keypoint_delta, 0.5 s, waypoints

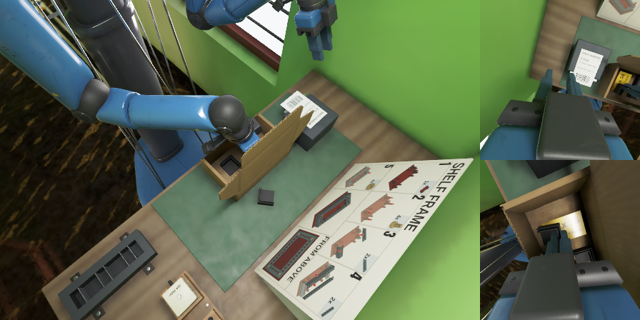R 41 672 363, 29 94 17, 56 -2 -83, 6. L 215 512 561, 38 91 -18, -62 11 -78, 30. Base. Camera 730, 1 90 43, 100 -1 0

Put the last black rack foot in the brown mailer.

R500496500486501520513500480 L500500500 B500500500
